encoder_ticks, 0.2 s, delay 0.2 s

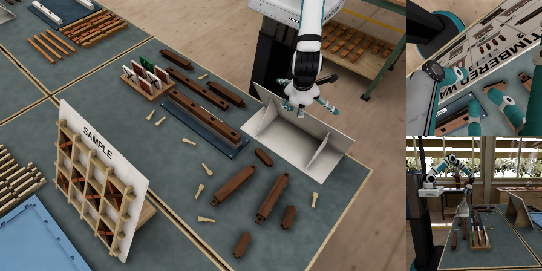R joints -36 44 86 13 66 30, 465 364 286, -34 0 -94, 94 -1 -34, 40, tips 0 -28 147, 113 -37 129, 16 23 147, -16 23 147, -113 -37 129. Torso joints 863. Base. Camera 1174 564 1007, -43 -41 -81, -68 73 -1
1634,2552,3027,2195,2804,2389,40,0,-28,147,113,-37,129,16,23,147,-16,23,147,-113,-37,129,863,0,0,2048

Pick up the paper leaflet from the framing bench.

1626,2564,3053,2207,2763,2381,40,0,-28,147,113,-37,129,16,23,147,-16,23,147,-113,-37,129,863,0,0,2048
